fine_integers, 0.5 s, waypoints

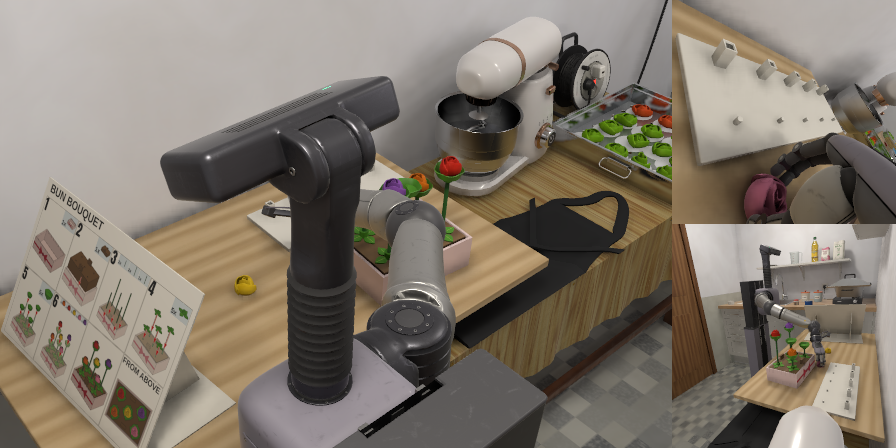R 594 -464 145, 0 -1 -100, 48 -88 0, 37, tips 13 9 104, 20 59 106, 6 58 105, -9 34 52. Base. Camera -409 389 1167, 60 -53 -59, -65 -76 2
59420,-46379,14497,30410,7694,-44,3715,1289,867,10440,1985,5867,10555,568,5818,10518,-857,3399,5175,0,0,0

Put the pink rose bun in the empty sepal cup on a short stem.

59425,-46393,17020,30526,7582,6,2050,1289,1568,10440,1916,5565,10527,560,5409,10421,-857,3393,5156,37,22,-12
